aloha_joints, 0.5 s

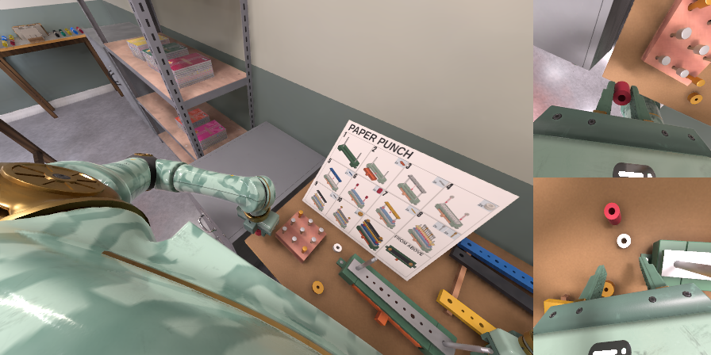R joints 45 70 -79 93 108 -94 50, 275 -445 56, -38 -2 -93, -3 100 0, 58. L joints 35 47 -70 131 84 -115 113, 265 177 109, 1 -1 -100, 0 -100 1, 27. Torso joints 485. Base. Camera 91 40 654, 53 33 -78, 53 -85 0
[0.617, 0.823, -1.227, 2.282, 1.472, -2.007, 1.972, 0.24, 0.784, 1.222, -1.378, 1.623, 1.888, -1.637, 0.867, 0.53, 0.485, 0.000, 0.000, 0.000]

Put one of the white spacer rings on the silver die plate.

[0.618, 0.823, -1.227, 2.282, 1.472, -2.007, 1.972, 0.17, 0.679, 1.254, -1.405, 1.605, 1.958, -1.498, 0.978, 0.53, 0.485, 0.000, 0.000, 0.000]
